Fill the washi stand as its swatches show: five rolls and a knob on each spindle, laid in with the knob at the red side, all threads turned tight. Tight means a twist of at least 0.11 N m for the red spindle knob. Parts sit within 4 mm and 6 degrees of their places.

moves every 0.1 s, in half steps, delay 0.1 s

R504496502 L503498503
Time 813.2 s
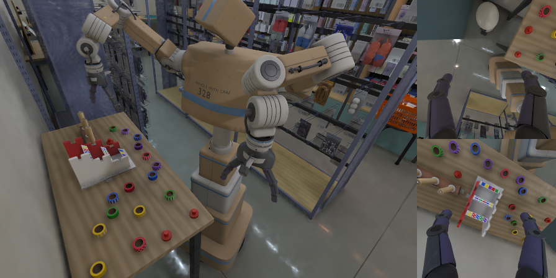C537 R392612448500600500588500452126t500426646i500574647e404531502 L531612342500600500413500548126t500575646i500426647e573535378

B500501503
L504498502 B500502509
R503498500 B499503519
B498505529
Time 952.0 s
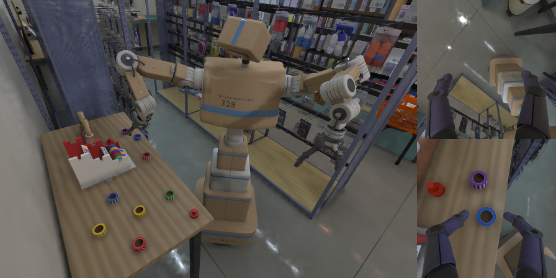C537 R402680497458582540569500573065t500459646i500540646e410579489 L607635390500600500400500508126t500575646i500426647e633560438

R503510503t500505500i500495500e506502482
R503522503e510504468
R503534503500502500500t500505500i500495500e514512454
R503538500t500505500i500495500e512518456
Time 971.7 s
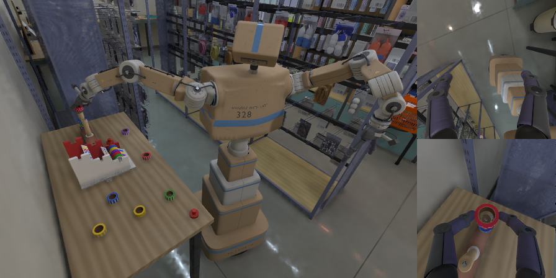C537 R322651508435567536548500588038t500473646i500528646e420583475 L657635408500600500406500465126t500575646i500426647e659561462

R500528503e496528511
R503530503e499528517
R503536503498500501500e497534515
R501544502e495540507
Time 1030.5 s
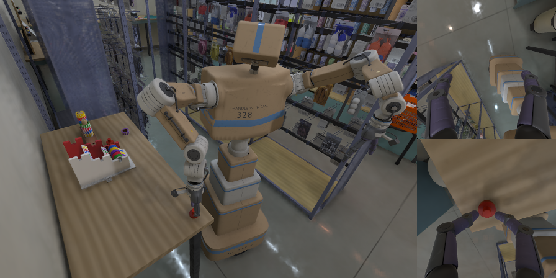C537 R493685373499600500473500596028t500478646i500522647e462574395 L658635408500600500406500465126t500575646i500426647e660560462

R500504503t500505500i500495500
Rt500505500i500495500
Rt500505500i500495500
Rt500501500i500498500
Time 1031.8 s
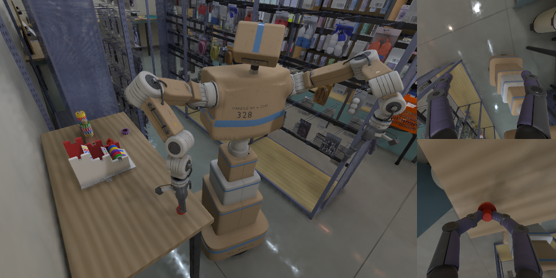C537 R477678371500600500469500595012t500487645i500515646e450571404 L658635408500600500406500465126t500575646i500426647e660560462

R395464505498492501500
R394464511500492503500
R395462518500492503500
R396462525501492502500
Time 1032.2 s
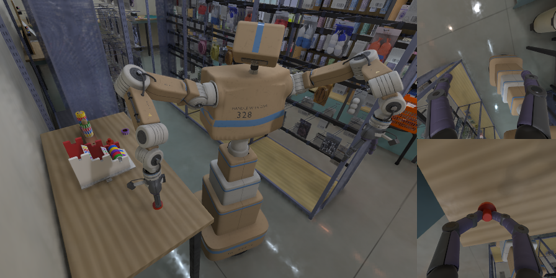C537 R454671371501600499463501593012t500487645i500515646e437571416 L657635408500600500406500465126t500575646i500426647e660560462

R395460531501490502500
R400458537500490503500
R401456544500492503500
R406458553500492503500
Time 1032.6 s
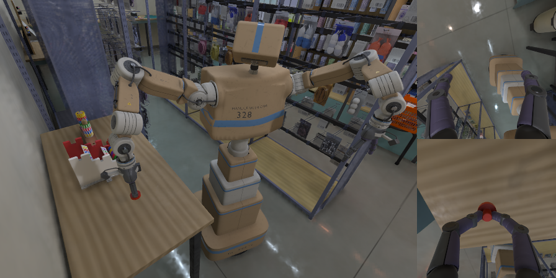C537 R433663377501600500457501590012t500487645i500515646e431568428 L657635408500600500406500465126t500575646i500426647e660561462

R411458559500490503500
R418458567501490502500
R423458573501490502500
R428460579501490502500
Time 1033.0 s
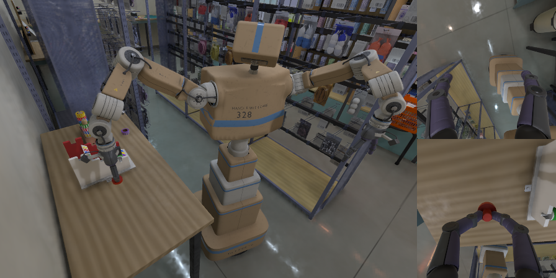C537 R414655389501600499451501587012t500487645i500515646e429562439 L657635408500600500406500465126t500575646i500426647e660561462

R433460585501492502500
R440460590501492502500
R447462592501492502500
R451462597501492502500
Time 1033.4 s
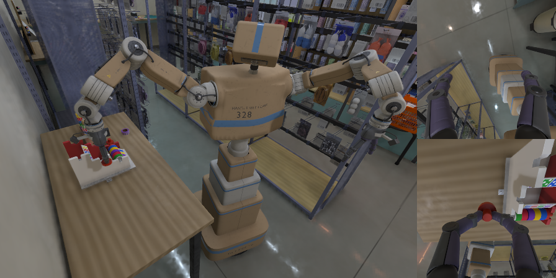C537 R400648406500600499445501584012t500487645i500515646e431557451 L657635408500600500406500465126t500575646i500426647e660561462

R455464598500492500500
R462466600500492500500
R466466602501492502500
R470468604501492502500e512492542
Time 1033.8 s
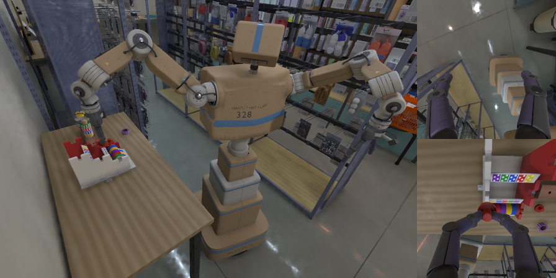C537 R390641427500600499440501580012t500487645i500515646e434552461 L657635408500600500406500465126t500575646i500426647e659561462

R476476593500492500500e493516550
R484490577e483530548
R490502553503498500500e483528535
R496504527503498500500e489516515
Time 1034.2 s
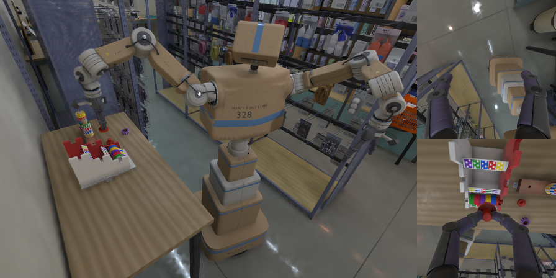C537 R385636446500600498436501577012t500487645i500515646e435554473 L657635408500600500406500465126t500575646i500426647e659561462

hold
R501498502
hold
hold
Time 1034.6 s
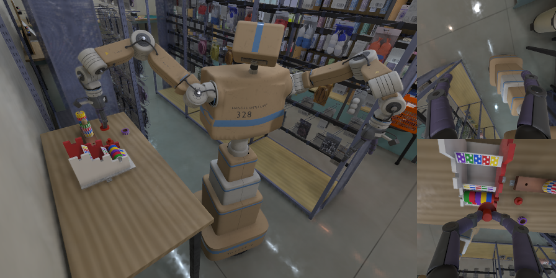C537 R384637449500600500436500577012t500487645i500515646e433556475 L657635408500600500406500465126t500575646i500426647e659561462

B493498502
B482494504
B469490506
B457487508
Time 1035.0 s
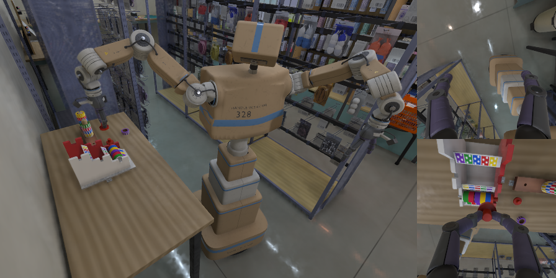C537 R383637450500600500435500576012t500487645i500515646e431556477 L656636410500600501407500464126t500575646i500426647e658561465

B449484510
B443482511
B439481511
B439480511
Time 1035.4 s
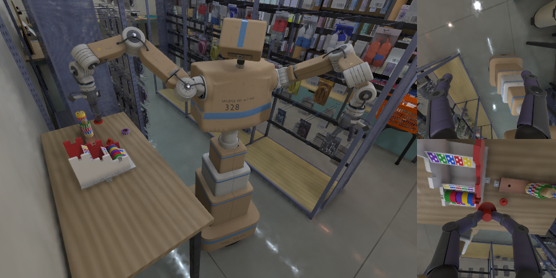C537 R370637463500600500433500574012t500487645i500515646e418556490 L644635431500600500408500462126t500575646i500426647e645560485

B442481511
B447483510
B457486509
B469490506
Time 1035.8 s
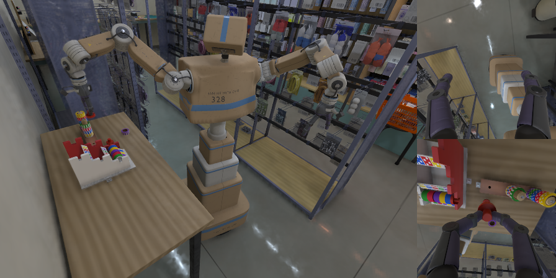C537 R354637477500600500431500572012t500487645i500515646e402556506 L630635454500600500409500459126t500575646i500426647e628561507

B481494504
hold
R506496498
hold
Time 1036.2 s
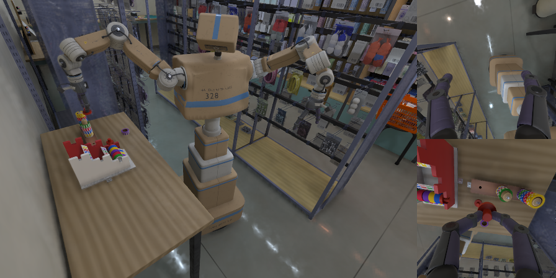C537 R349637482500600499430501571012t500487645i500515646e396556511 L624635463500600500410500457126t500575646i500426647e622561516

hold
hold
hold
hold
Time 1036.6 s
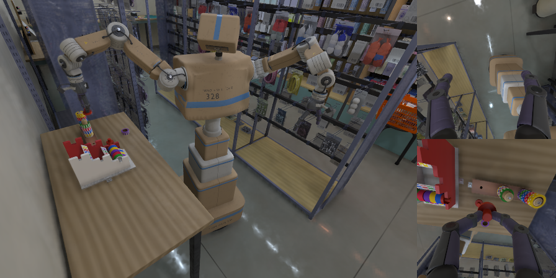C537 R349637482500600500430500571012t500487645i500515646e396556511 L625635462500600500410500457126t500575646i500426647e622561516

hold
hold
hold
R485498513
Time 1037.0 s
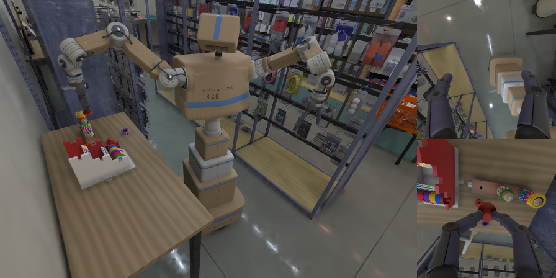C537 R349637482500600500430500571012t500487645i500515646e396556511 L625635462500600500410500457126t500575646i500426647e623561516

R467500526
R445504541500498500500
R431508555e482518466
R427508572e483520470
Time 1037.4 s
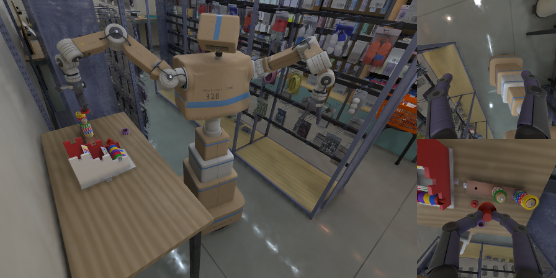C537 R343638486501600500430501571012t500487645i500515646e394558508 L625635462500600500410500457126t500575646i500426647e623561516

R432506584500498503500e483524483
R446508588500496503500e483528499
R457512589e483530511
R475516566e487524516
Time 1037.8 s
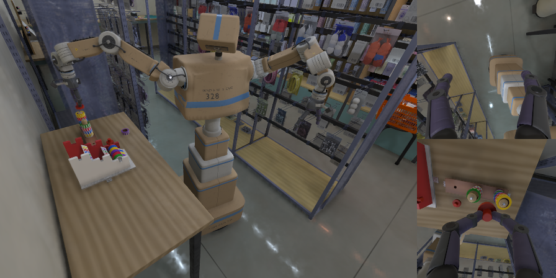C537 R329640502501600500428501570012t500487645i500515646e390563504 L625635462500600500409500457126t500575646i500426647e623561516

R485516541e492516512
R492510522e497508505
R499504511e500502503
hold
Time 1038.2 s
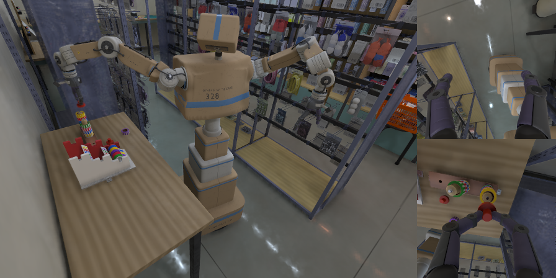C537 R325644512500600500428501569012t500487645i500515646e388567507 L625635462500600500410500457126t500575646i500426647e622561516

hold
hold
R500498503
hold
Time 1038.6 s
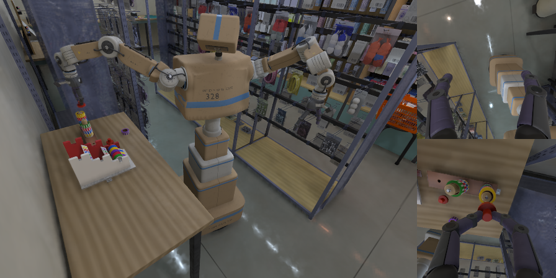C537 R325644512500600500428500570012t500487645i500515646e389567507 L625635462500600500410500457126t500575646i500426647e622561516

hold
hold
R494506492
R486516483
R485522482
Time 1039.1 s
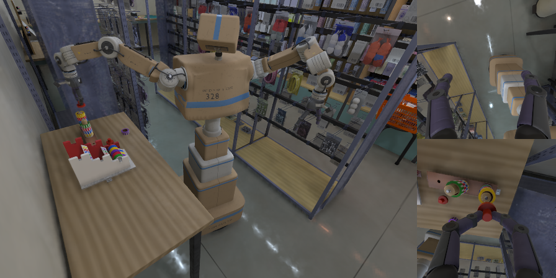C537 R324645512500600500428500570012t500487645i500515646e388568506 L625635462500600500410500457126t500575646i500426647e622561516

R487522488
R493518495500498500500
R498514501
R503512503
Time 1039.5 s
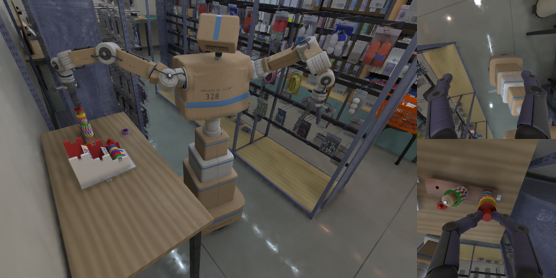C537 R321650508500600500428500569012t500487645i500515646e385573504 L625635462500600500410500457126t500575646i500426647e622561516

R503512503
hold
hold
hold
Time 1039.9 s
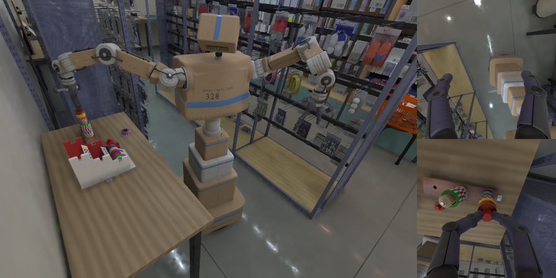C537 R322652508500600500428500569011t500487645i500515646e385574504 L625635462500600500410500457126t500575646i500426647e622561516

R498504501500516500500
R498506501500538500500
R500506503500572500500
R500506503500598500500
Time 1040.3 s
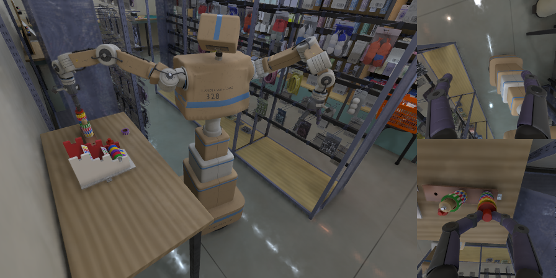C537 R321652509500600500442500581011t500487645i500515646e384575504 L625635462500600500410500457126t500575646i500426647e622561516

R498506501500612500500
R498506501500614500500e488532486
R501506502500618500500
R501506502500616500500
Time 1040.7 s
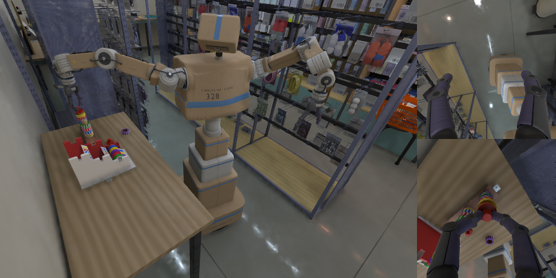C537 R321652509499600500517501598011t500487645i500515646e383579503 L625635462500600500410500457126t500575646i500426647e622561516

R501506502502616499500
R501506502500618497500
R500506500499616498500e496516493
R500506503500618500500e500502497
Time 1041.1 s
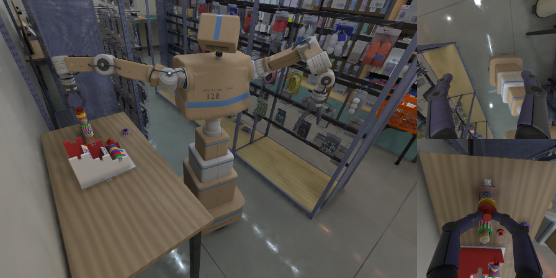C537 R321652508500600500585500553011t500487645i500515646e381585499 L625635462500600500410500457126t500575646i500426647e622561516

R500506503500616500500e500502497
R501506502500616500500e499506496
R501506502500618500500e500504497
R501504502500616500500e500500500
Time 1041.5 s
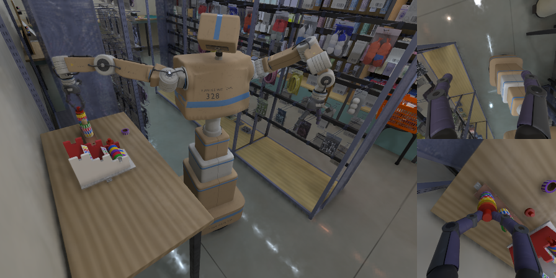C537 R321652509499600500597501474011t500487645i500515646e381586499 L625635462500600500410500457126t500575646i500426647e623561516

R500504503499618498500e500502500
R500504503499616498500e500502500
R501504502500616500500e498502501
R500504500500616500500e498502501
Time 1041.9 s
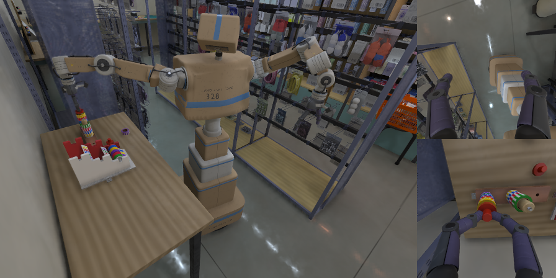C537 R321652509500600500544500410011t500487645i500515646e381585499 L625635462500600500410500457126t500575646i500426647e622561516

R500504500500616500500e499504498
R501504502500618500500e499504498
R500504500500614500500e498502501
R500504500498618501500e500502500
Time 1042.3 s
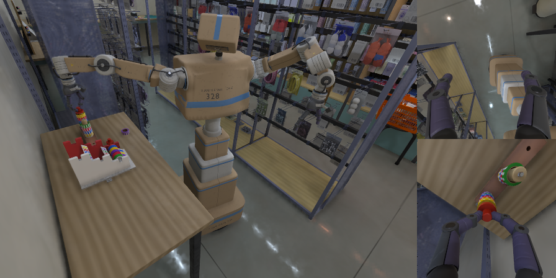C537 R321652509500600501464501407011t500487645i500515646e381586499 L625635462500600500410500457126t500575646i500426647e622561516

R501504502498618501500e500502500
R501504502499618498500e499506498
R498504501499618498500e499504498
R498504501498610501500e500502500
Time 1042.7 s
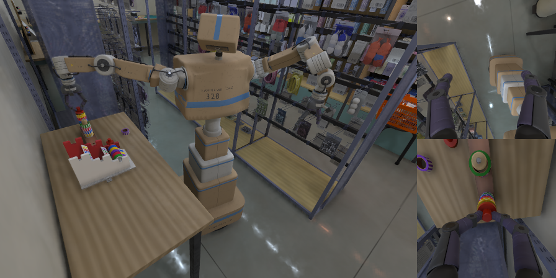C537 R321652509500600500406500465011t500487645i500515646e381586499 L625635462500600500410500457126t500575646i500426647e622561516

R498504501498586501500e501498502
R498504501500556500500
R498504501500528500500
hold
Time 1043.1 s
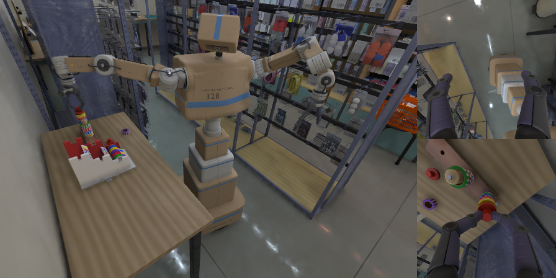C537 R321652509500600500402500518011t500487645i500515646e381586499 L625635462500600500410500457126t500575646i500426647e623561516

hold
R498500501500502500500t500515493i500477489
R498498501t500505498i500492497
R500496503t500499500i500501500
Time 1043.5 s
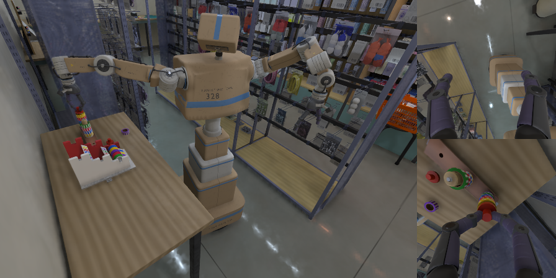C537 R321652508500600500402500520012t500486645i500515646e381586499 L625635462500600500410500457126t500575646i500426647e622561516

R500496503498498501500t500497500i500503500
R500494503498484501500t500495500i500504500
R503492503500464500500t500493500i500506500
R503492503500432500500t500494500
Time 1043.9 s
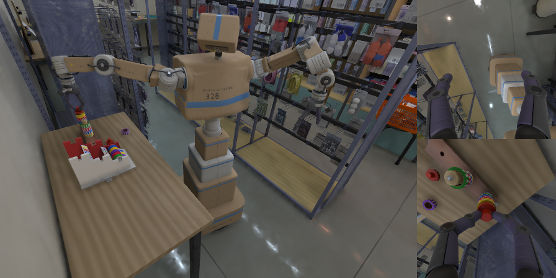C537 R321652508500600500401500512020t500482645i500519646e381585499 L625635462500600500410500457126t500575646i500426647e623561516

R503494503500406500500
R503496503500394500500
R501496502500392500500t500500501
R500496503500392500500
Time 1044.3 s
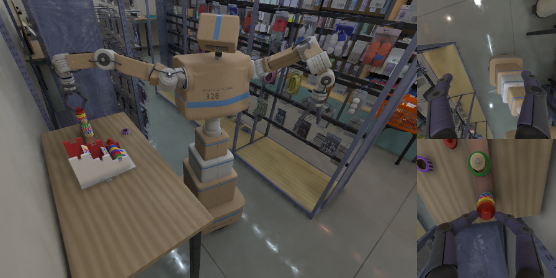C537 R321651508500600500415500448029t500477645i500523646e383580502 L625635462500600500410500457126t500575646i500426647e623561516

R501498504498390501500
R503498503497392500500
R501496502500392500500
R501498502500394500500
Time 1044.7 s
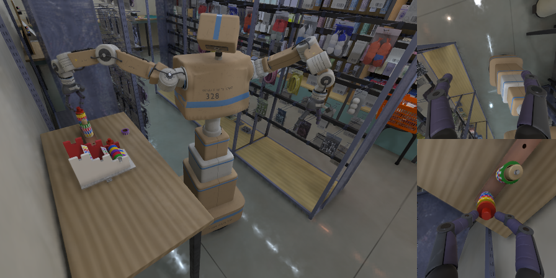C537 R321651508500600500478500402029t500477646i500523646e384575504 L625635462500600500410500457126t500575646i500426647e623561516

R500498503500392500500
R501496504500392500500
R501496504498392501500
R503496503497392500500
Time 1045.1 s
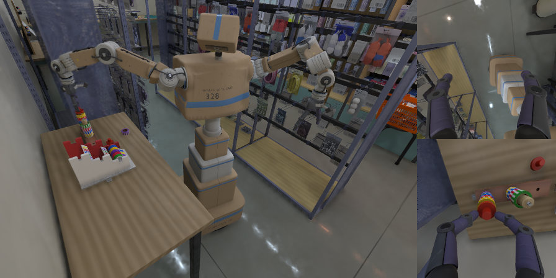C537 R321651508500600501553501415029t500477646i500523646e385572504 L625635462500600500410500457126t500575646i500426647e623561516

R503498503499390498500
R501498502500390500500
R500498503498392501500
R500498503498394501500
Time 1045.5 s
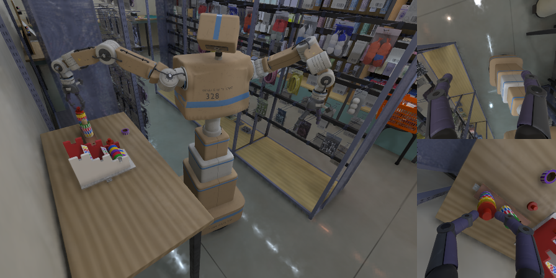C537 R321651508500600500598500478029t500477646i500523646e386572504 L625635462500600500410500457126t500575646i500426647e623561516

R501498504500390500500e500500500
R501496502500390500500
R501496502500390500500
R501498504500392500500
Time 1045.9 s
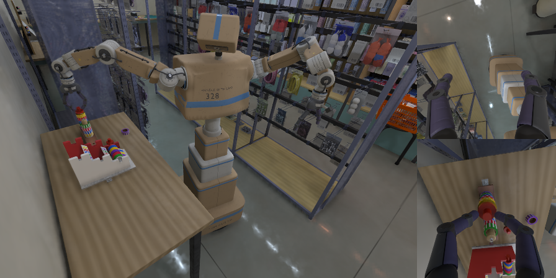C537 R321651508500600500589500546029t500477646i500523646e386572504 L625635462500600500410500457126t500575646i500426647e623561516

R503498503500390500500e501500502
R503498503500392500500
R501496502500392500500e501498502
R500496503500392500500
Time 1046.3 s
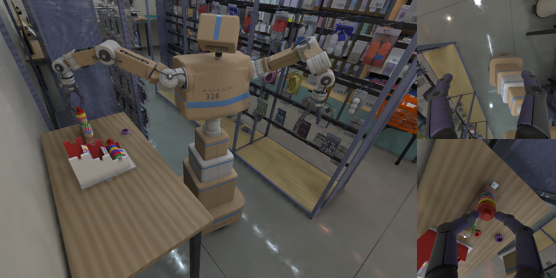C537 R321651509500600501520499598029t500477646i500523646e386572504 L625635462500600500410500457126t500575646i500426647e622561516

R503498503499398498500
R503498503500418500500
R501498502500446500500e500498500
R501498502500472500500
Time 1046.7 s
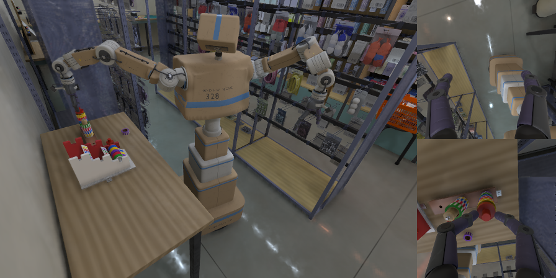C537 R321651508500600501456499590029t500477646i500523646e385572504 L625635462500600500410500457126t500575646i500426647e623561516

R503498503
hold
hold
Rt500506500i500496501
R503500503
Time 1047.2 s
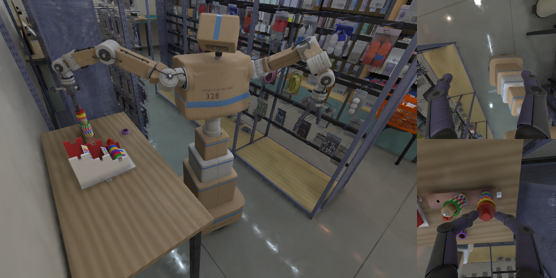C537 R321651509500600500449500586029t500477646i500523646e386572504 L625635462500600500410500457126t500575646i500426647e623561516

R503502503t500506500i500495500
Rt500506500i500494500
R501500502t500506500i500494500
R500502503497502500500t500506500i500497500
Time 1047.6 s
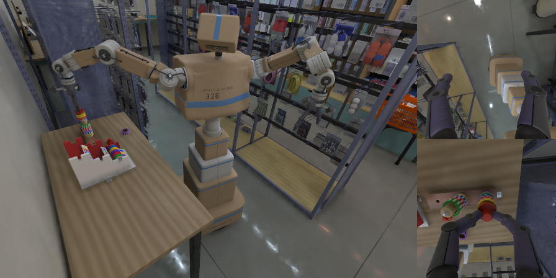C537 R321652509500600500449500586017t500484646i500518647e386572504 L625635462500600500410500457126t500575646i500426647e623561516

R500506503497516500500t500508496i500488495
R500510503500538500500t500515492i500476488
R500512503502570499500t500521488i500468482
R500508503500598500500i500470484
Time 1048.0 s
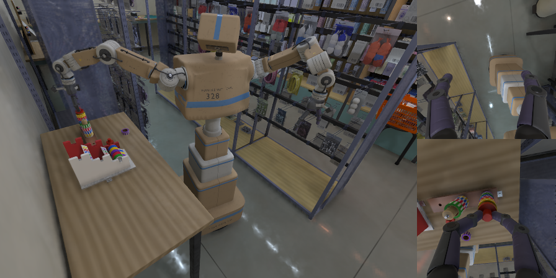C537 R321652508500600499460501592013t500486646i500515646e385573504 L625635462500600500410500457126t500575646i500426647e623561516

R500508503500614500500
R500508503502616499500e495514497
R501508502502616499500t500520490e492520496
R501508502502618499500
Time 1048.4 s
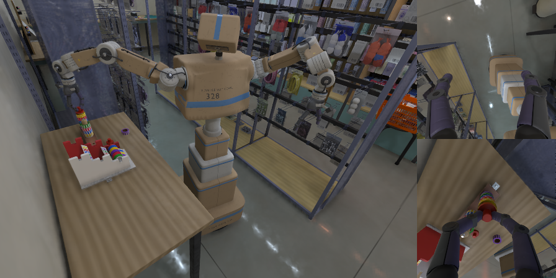C537 R321652509500600499534501594012t500487645i500515646e385573505 L625635462500600500410500457126t500575646i500426647e623561516

R501508502502618499500
R501508502502618499500
R501508502502616499500
R501506502502618499500
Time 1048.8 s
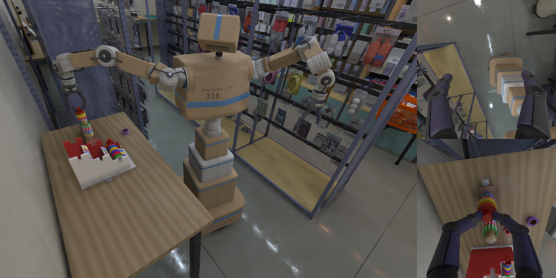C537 R321652509499600500592501539012t500487645i500515646e383577504 L625635462500600500410500457126t500575646i500426647e623561516

R501506502502618499500
R501506502500618500500
R501506502500618500500
R501506502499614498500e497518490
